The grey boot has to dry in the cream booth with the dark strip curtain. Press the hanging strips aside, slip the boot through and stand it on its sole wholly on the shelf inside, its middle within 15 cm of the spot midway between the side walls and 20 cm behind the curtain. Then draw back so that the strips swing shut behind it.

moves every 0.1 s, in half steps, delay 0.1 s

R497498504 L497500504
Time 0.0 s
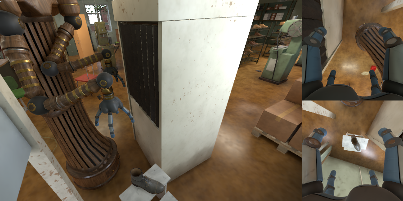C532 R443635411500600501599500511196t500390679i609500679m500609679r391500679e344597408 L410629535501600499486499401195t500610679i610500679m500390679r390500679e318570488

R499498504
R505498507501498496500
R515496510501496492500e505504511
R526496516502496488500e507508521
R535498523502494484500e506510529
R541496524503492480500e503512535
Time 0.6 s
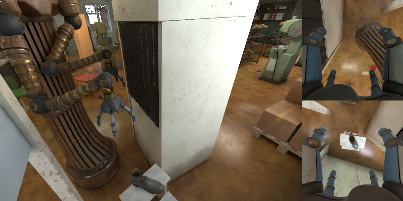C532 R446635412505600502599495513196t500390679i609500679m500609679r391500679e344598410 L410630535501600499486499401195t500610679i610500679m500390679r390500679e318571488

R545496525503492476500e500516542
R547498525502492472500e497518550
R547500521500492472500e492520553 L498498502
R544500516496490471500e488520557
R537504511494492471500e481520562
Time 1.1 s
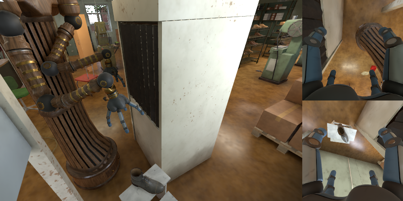C532 R460634418526596506594473520196t500390679i609500679m500609679r391500679e344602422 L410629535501600499486499401195t500610679i610500679m500390679r390500679e317570488

R530510504492492471500e475520563
R521516497488494472500e469520560
R510520489485494476500e465518558
R498522484483494479500e462514555
R489524476480496483500e459512549
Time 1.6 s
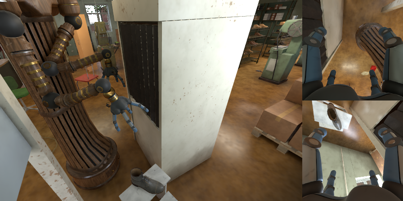C532 R469638418548588502583454531196t500390679i609500679m500609679r391500679e338608438 L410629535501600499486499401195t500610679i610500679m500390679r390500679e317570488

R482526471480498485500e458512542
R476528470480496487500
R472526470479496491500
R470522469479498493500
R473518476482498495500
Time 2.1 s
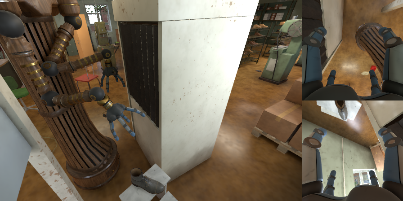C532 R464645409559580489575451543196t500390679i609500679m500609679r391500679e326610449 L410629535501600499486499401195t500610679i610500679m500390679r390500679e317571488

R477514480486498498500
R482510483488500498500
R487506490492500499500
hold
hold
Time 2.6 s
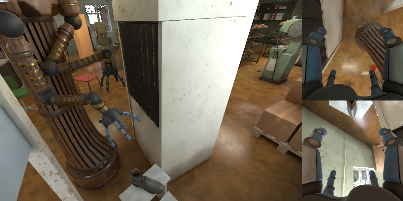C532 R459649403561577481573454550196t500390679i609500679m500609679r391500679e320611454 L410629535501600499486499401195t500610679i610500679m500390679r390500679e318571488

hold
hold
hold
R497496506e497500492
hold
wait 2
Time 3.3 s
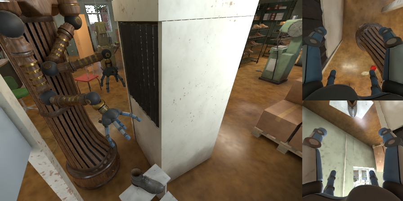C532 R459649404561577480573455550196t500390679i609500679m500609679r391500679e319611453 L410629535501600499486499401195t500610679i610500679m500390679r390500679e318571488

hold
hold
R497502504 L500504502
R498508502e502510500 L500512502e502512500
R498516502e502522500 L497518504e502522500
R498524502e502528498 L497524504e502528498
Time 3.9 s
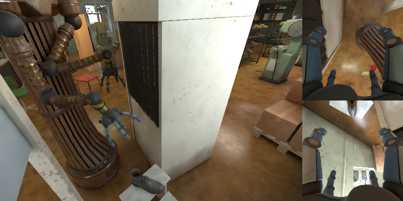C532 R459650404561577480573455550196t500390679i609500679m500609679r391500679e319612453 L410631535501600499486500401195t500610679i610500679m500390679r390500679e318571488

R499530504e502534498 L498530502e502532498
R499536504e502540498 L498538502e502540500
R498542502e502542498 L497544504e502544500
R498546502e500542500 L499548504e502544502
R498548502e500540500 L500548502e502542502
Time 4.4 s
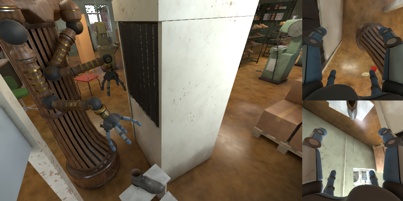C532 R459660404561577480573455550196t500390679i609500679m500609679r391500679e319621453 L410640535501600499486500401195t500610679i610500679m500390679r390500679e317581488

R497544504e500540500 L498546502e500540500
R497540504e502540498 L498542502e500540500
R500538502e502540498 L498538502e502540500
R500534502e504540499 L497534504e502540498
R498536502e502540498 L497538504e502542498
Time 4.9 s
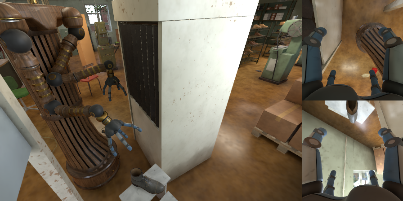C532 R459672404561577480573455550196t500390679i609500679m500609679r391500679e319632453 L410653535501600499486499401195t500610679i610500679m500390679r390500679e317592488

R498538502e502542498 L500542502e502542500
R499542504e502542498 L500542502e502542500
R500538502e502540498 L498540502e502542500
R498536502e502540498 L497538504e502540500
R498538502e500540500 L499540504e502540500
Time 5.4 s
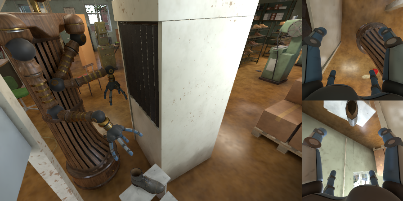C532 R459683404561577480573455550196t500390679i609500679m500609679r391500679e319644453 L410664535501600499486499401195t500610679i610500679m500390679r390500679e317604488

R497540504e502540500 L500540502e502540500
R499538504e502540498 L498538502e502540500
R500536502e502540498 L498538502e502540500
R498536502e502540498 L498538502e502540500
R498536502e502540498 L500538502e502540498
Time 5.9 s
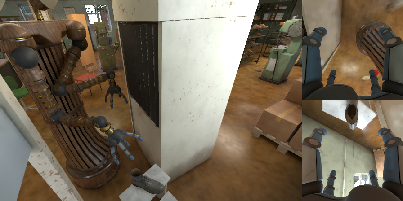C532 R459695404561577480573455550196t500390679i609500679m500609679r391500679e319655453 L410675535501600499486499401195t500610679i610500679m500390679r390500679e317615488

R499538504e502540500 L499540504e502542500
R500538502e502540500 L497540504e502542500
R498536502e502540498 L498538502e502540498
R498538502e500540498 L498540502e502540498
R498538502e502540498 L500538502e502542500
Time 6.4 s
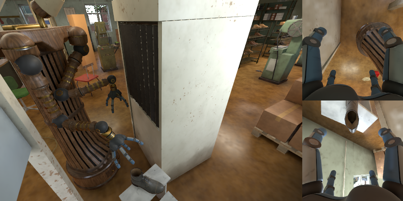C532 R459705404561577480573455550196t500390679i609500679m500609679r391500679e319666453 L410686535501600499486499401195t500610679i610500679m500390679r390500679e317626488

R498538502e502540498 L500538502e502542500
R500538502e502540498 L498540502e502540500
R500538502e502540500 L498542502e502540500
R500538502e502540500 L500540502e502540500
R498536502e500540498 L499536504e502540500
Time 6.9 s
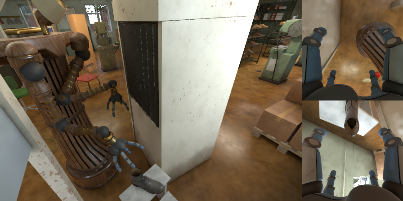C532 R459717404561577480573455550196t500390679i609500679m500609679r391500679e319677453 L410698535501600499486499401195t500610679i610500679m500390679r390500679e317637488

R499536504e500540498 L497538504e502540500
R498538502e502540500 L498540502e502540500
R498536502e502540500 L498538502e502540498
R498538502e502540498 L500538502e502540500
R500538502e502540498 L500538502e502540500
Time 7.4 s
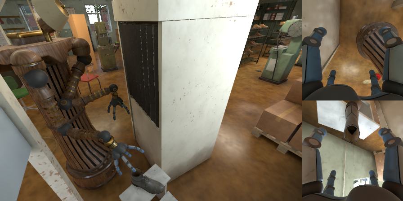C532 R459727404561577480574455550196t500390679i609500679m500609679r391500679e319688453 L410708535501600499486499401195t500610679i610500679m500390679r390500679e317648488

R500536502e502540498 L500536502e502540500
R500530502e502540498 L498532502e502540498
R498524502e502540498 L498526502e504538499
R498516500e502528498 L498520502e504528499
R500510502e502514498 L500512502e502514500
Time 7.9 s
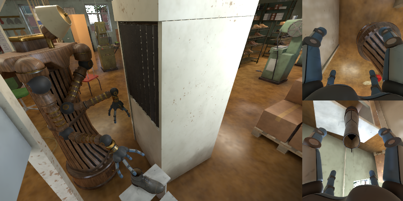C532 R459737404561577480574455550196t500390679i609500679m500609679r391500679e319699453 L410718535501600499486499401195t500610679i610500679m500390679r390500679e318659488

L499506504
hold
hold
hold
R500504500t500505500i495500500m500495500r505500500
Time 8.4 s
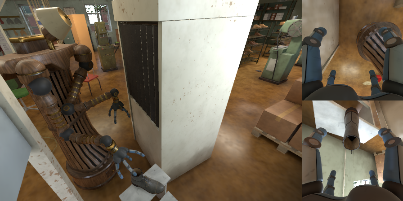C532 R459739404561577480573455550196t500390679i609500679m500609679r391500679e319701453 L410719536501600499486499401195t500610679i610500679m500390679r390500679e318660488

R504512501t500511500i490500500m500490500r510500500
R508526499t500511500i489500500m500489500r511500500
R512540498t500509500i489500500m500489500r511500500
R517548494t500506500i489500500m500489500r511500500
R517552496t500505500i489500500m500489500r511500500
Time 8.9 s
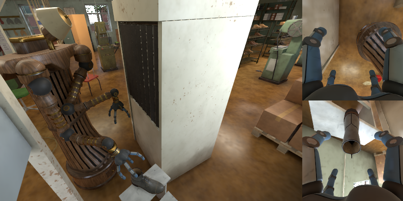C532 R461746403561577480574455550173t500404679i596500679m500596679r404500679e320701452 L410719536501600499486499401195t500610679i610500679m500390679r390500679e318660488

R512552498t500506500i489500500m500489500r511500500
R508546499t500507500i490500500m500490500r510500500
R504540499t500507500i496500500m500496500r504500500
R500536500t500508500i496500500m500496500r504500500
R500530502t500501500i499500500m500499500r501500500
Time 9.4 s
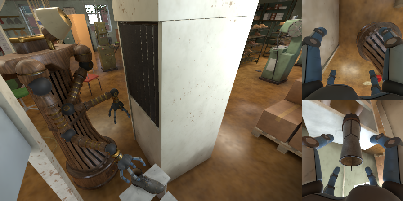C532 R465759402561577480573455550149t500414679i582500679m500582679r418500679e323700451 L410719535501600499486499401195t500610679i610500679m500390679r390500679e318660488

R500526502t500505500i485500499m500485499r515500499
R500518500t500500499i499500500m500499500r501500500
R500508500t500503500i499500500m500499500r501500500
Rt500502500i506500500m500506500r494500500
hold
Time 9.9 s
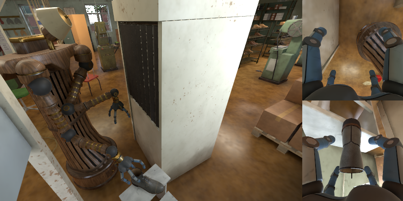C532 R465765402561577480573455550140t500418679i577500679m500577679r423500679e324700450 L410720535501600499486499401195t500610679i610500679m500390679r390500679e318660488

hold
hold
Rt500506500i494500500m500494500r506500500
Rt500512500i488500500m500488500r512500500
Rt500512500i488500500m500488500r512500500
Rt500511500i488500500m500488500r512500500
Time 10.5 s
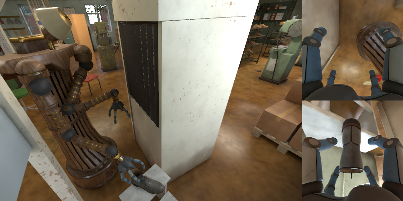C532 R465765402561577480573455550125t500428679i572500679m500572679r428500679e324700450 L410720535501600499486499401195t500610679i610500679m500390679r390500679e318660488

Rt500511500i488500500m500488500r512500500
Rt500512500i488500500m500488500r512500500
Rt500512500i488500500m500488500r512500500
Rt500513500i488500500m500488500r512500500
Rt500513500i488500500m500488500r499500500
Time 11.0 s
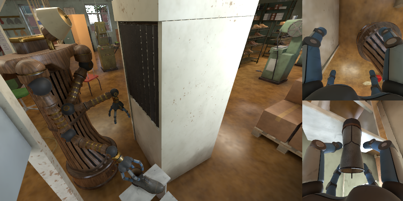C532 R465765402561577480573455550090t500446679i555500679m500555679r444500679e324700450 L410720535501600499486499401195t500610679i610500679m500390679r390500679e318660488

Rt500513500i488500500m500497500
Rt500506500i488500500m500501500
Rt500503499i499500500m500495499r503500500
Rt500513494i483498493m500475492r522500494
Rt500525488i466498483m500458482r540500486
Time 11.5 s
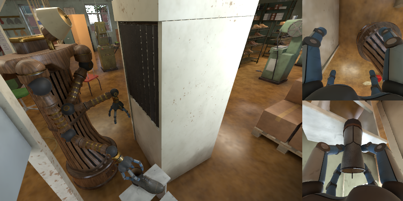C532 R465765402561577480573455550079t500455680i545501680m500553680r444500679e324700450 L410720535501600499486499401195t500610679i610500679m500390679r390500679e318660488

Rt500534483i454498474m500449474r547500478
Ri456499475r544501479
Rm499454477r542502481
Rm500456477
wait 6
R500490502
R499480504
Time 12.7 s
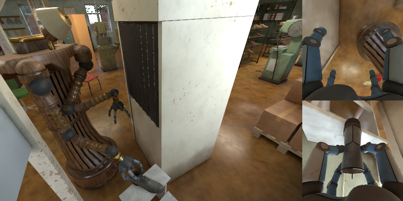C532 R465765402561577480574455550069t500458678i542500678m501546678r451499677e324700450 L410720535501600499486499401195t500610679i610500679m500390679r390500679e318660488

R499462506
R499446510
R498430512
R494422515498496498500
R488416525498490498500
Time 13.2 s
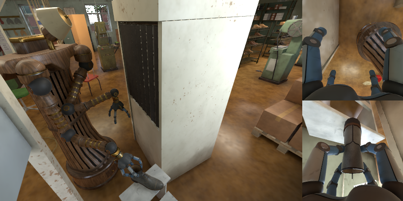C532 R464754403560577480574455550069t500458678i542500677m501546678r451499677e323700451 L410720535501600499486499401195t500610679i610500679m500390679r390500679e318660488

R481414532500484498500
R476412539500478498500
R472410542500476498500
R471408544500474498500
R471408546500472498500
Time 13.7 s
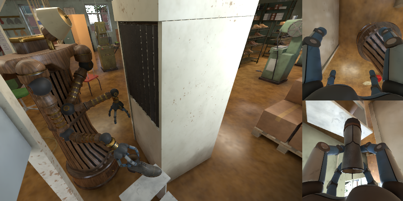C532 R459731412563577490565455561069t500458678i542500677m501546678r451499677e319701453 L410720535500600499486499401195t500610679i610500679m500390679r390500679e318660488

R471410546500472498500
R469410546500474498500
R471410546500472498500
R474410551500470498500
R478414557500470498500
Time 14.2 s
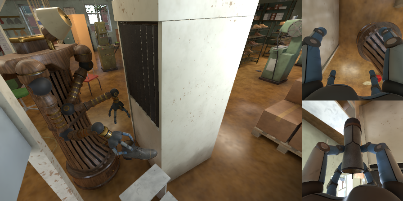C532 R451707425564577506548455575069t500458678i542500677m501546678r451499677e320701452 L410720535501600499486499401195t500610679i610500679m500390679r390500679e318660488

R481418562500468500500
R484422566500468500500
R488422571502466498500
R487422573502466498500
R488424571500466498500
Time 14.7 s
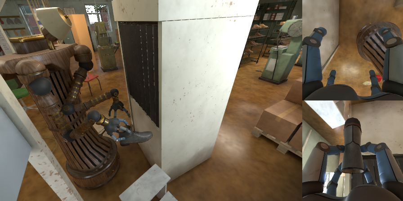C532 R446685442559577524524455586069t500458678i542500677m501546678r451499677e330700448 L410720535501600499486499401195t500610679i610500679m500390679r390500679e318660488

R489430565500470498500
R490440555502474500500
R492458539502480500500
R495474523502488498500
hold
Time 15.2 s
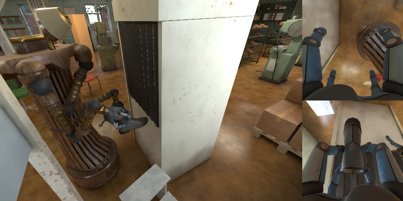C532 R443669457551577537502456590069t500458678i542500677m501546678r451499677e344696443 L410720536501600499486499401195t500610679i610500679m500390679r390500679e318660488

hold
Ri458499476m501456478r540502482
hold
hold
hold
hold
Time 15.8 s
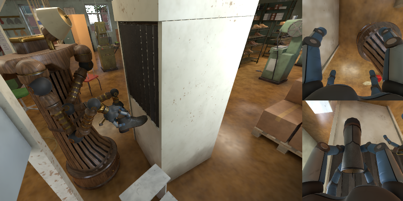C532 R443668458551577539500455589069t500458678i542499678m502546678r452500677e345696442 L410720535501600499486499401195t500610679i610500679m500390679r390500679e318660488

R497498504502500498500
hold
hold
hold
R505496509500498498500t501531484i457500475m499456477r539501482
R516496516
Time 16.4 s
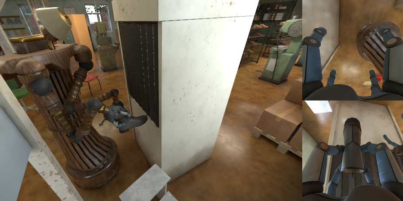C532 R443668459551577539500454589069t500458678i542499677m502546678r452500677e345696442 L410720535501600499486499401195t500610679i610500679m500390679r390500679e318660488

R534496531500494498500
R550496548500490498500e540488488
R564498558500488498500e550482489
R572496563502488498500
R575494567503488496500
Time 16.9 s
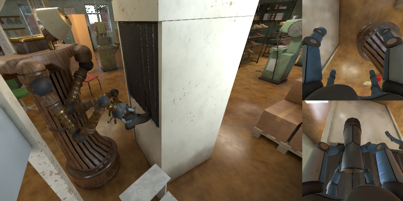C532 R456668470547577543493455589069t500458678i542500677m501547678r452500677e354693441 L410720535501600499486500401195t500610679i610500679m500390679r390500679e318661488

R577496568501486496500
R577496568501486496500
R575494567503488496500
R575494569503488496500
R577494568503486496500
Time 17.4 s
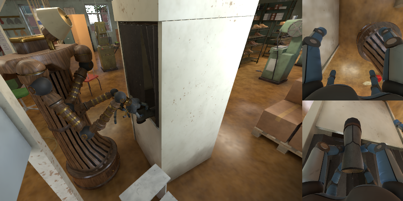C532 R478668488541577549482455587069t500458678i542500677m501547678r452500677e371685441 L410720536501600499486499401195t500610679i610500679m500390679r390500679e317660488

R577496566501486496500
R575496565501486496500
R573494569503486496500
R570494573503486496500
R562494578503484496500
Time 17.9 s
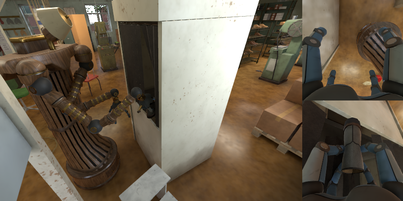C532 R499668507534577554469455583069t500458678i542500677m501547678r452500677e389672444 L410720536501600499486499401195t500610679i610500679m500390679r390500679e317660488

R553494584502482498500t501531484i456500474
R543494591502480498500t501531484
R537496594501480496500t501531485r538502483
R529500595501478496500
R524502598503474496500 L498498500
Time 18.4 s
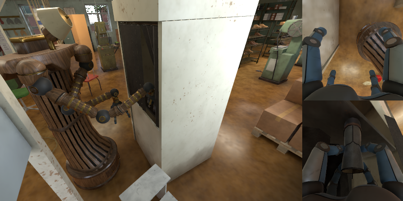C532 R512669531522577559453455576069t500458678i541500677m501547678r451500677e405656454 L410720536501600499486499401195t500610679i610500679m500390679r390500679e317660488

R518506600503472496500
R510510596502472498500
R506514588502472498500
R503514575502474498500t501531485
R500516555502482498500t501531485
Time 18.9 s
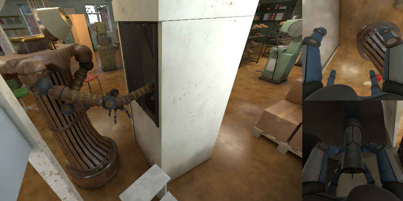C532 R516673557506577564435455561069t500458678i541500677m501547678r451500677e415636470 L410720536501600499486499401195t500610679i610500679m500390679r390500679e317660488

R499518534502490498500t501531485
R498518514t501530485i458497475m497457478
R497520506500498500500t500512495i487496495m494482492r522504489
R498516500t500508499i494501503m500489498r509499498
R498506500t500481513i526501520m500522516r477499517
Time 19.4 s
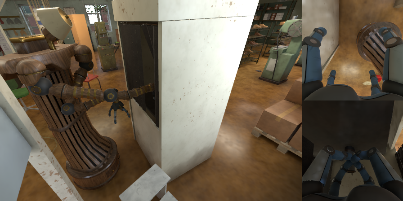C532 R516678564501576564430454555007t500485666i506499660m500512664r489500662e418625480 L410719536501600499486499401195t500610679i610500679m500390679r390500679e317660488

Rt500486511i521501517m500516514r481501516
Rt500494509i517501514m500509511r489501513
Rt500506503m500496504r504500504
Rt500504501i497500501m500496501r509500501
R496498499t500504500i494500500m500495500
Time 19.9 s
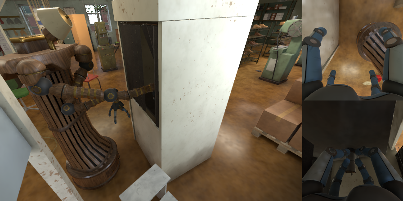C532 R516679564501577564430454555027t500477679i525500679m500523679r475500680e418625480 L410720536501600499486499401195t500610679i610500679m500390679r390500679e317660488

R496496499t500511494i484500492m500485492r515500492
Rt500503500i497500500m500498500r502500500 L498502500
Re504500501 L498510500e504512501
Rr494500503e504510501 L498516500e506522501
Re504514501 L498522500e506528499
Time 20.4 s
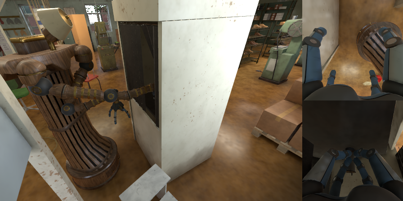C532 R516679564501577564430454555018t500481679i519500678m500518678r482500679e418625480 L410721536501600499486499401195t500610679i610500679m500390679r390500679e317661488

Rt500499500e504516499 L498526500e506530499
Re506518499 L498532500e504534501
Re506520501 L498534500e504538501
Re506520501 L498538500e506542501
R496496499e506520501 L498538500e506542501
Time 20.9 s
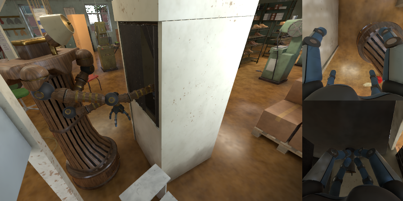C532 R516679564501577564430455555020t500480679i520500679m500520679r480500679e419633479 L410730536501600499486499401195t500610679i610500679m500390679r390500679e317670488

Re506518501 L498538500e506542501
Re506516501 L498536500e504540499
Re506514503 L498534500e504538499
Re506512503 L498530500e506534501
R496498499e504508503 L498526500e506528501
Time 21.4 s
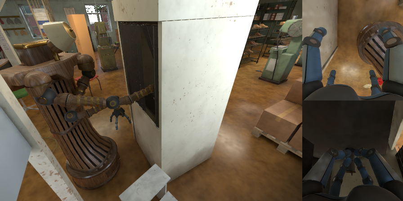C532 R516679564501577564430455555020t500480679i520500679m500520679r480500679e420640478 L410741536501600499486499401195t500610679i610500679m500390679r390500679e317681488

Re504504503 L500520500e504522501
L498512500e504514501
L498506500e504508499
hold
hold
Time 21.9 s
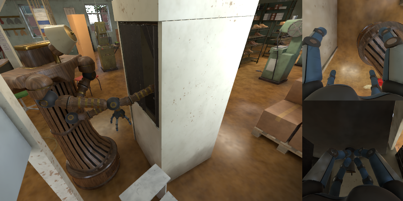C532 R516679564501577564430454555020t500480679i520500679m500520679r480500679e420643478 L410745536501600499486499401195t500610679i610500679m500390679r390500679e317685488

R494500497500498500500t500499500i501500500 L500502502502502502500
R489500494498494500500t500494500i507500500m500507500r494500501 L499506504503506505500
R482500485494486499500t500488500i512500500m500512500r488500501 L501516508505510509500
R473500480490478497500t500484500i516500500m500517500r483500500 L502526512508516513500
R467500473490474497500t500483500i518500500m500518500r481500500 L504532515512520516500
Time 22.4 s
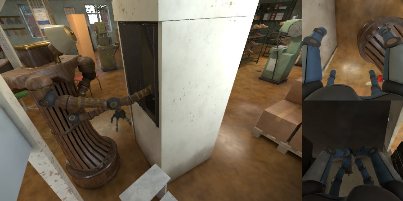C532 R513679561497578562426456551036t500472679i527500679m500527679r473500679e421643478 L410747537495600502480502402195t500610679i610500679m500390679r390500679e319688489

R464502467488470498500t500482500i519500500m500519500r481500500 L504534517514524518500e533520513
R465500461486470498500t500482500i519500500m500519500r481500500 L503536519513524520500e539506497
R468498459486470498500t500482500i519500500m500519500r481500500 L506538517511524520500e536512503
R476502454484472498500t500482500i519500500m500519500r481500500 L506538517512524518500e531512507
R485506451482476495500t500483500i519500500m500519500r481500500 L504536517514524518500e530506500
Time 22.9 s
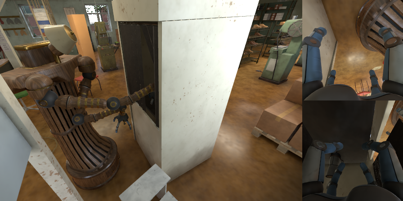C532 R505680551484585550413464534092t500444679i555500679m500555679r445500679e422641476 L411757543479596517457507410195t500610679i610500679m500390679r390500679e327693493

R500512443477484493500t500483500i519500500m500519500r481500500 L504536517514524518500e527512508
R513520435473490490500t500483500i519500500m500519500r481500500 L504538517514524518500
R522518432471492488500t500483500i518500500m500518500r482500500 L503538519514524518500
R526516431470494486500 L504538517513524520500
R528510431470496484500 L504536517513524520500
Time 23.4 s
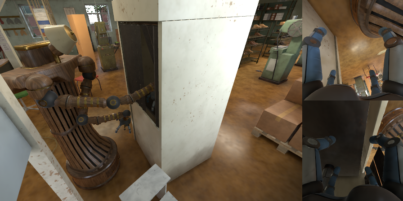C532 R508685534487595527407479529147t500417679i583500679m500583679r417500679e423637473 L412768548468588536436508423195t500610679i610500679m500390679r390500679e333698497

R528508431470496486500 L504538517512524518500
R527502437472496486500 L504538517512524518500
R522498447477498489500 L504536517512524518500
R513498464485498492500 L502534516512520516500
R507498479491498495500 L502530514510518514500
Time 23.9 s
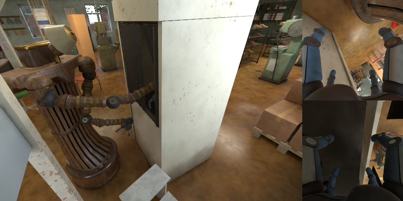C532 R516687516498600503404498529154t500413679i586500679m500587679r413500679e424634470 L413778553463576554419503441195t500610679i610500679m500390679r390500679e336706506

R501498490 L501520508505512509500
L499510504501506504500
L498502500500504502500
hold
hold
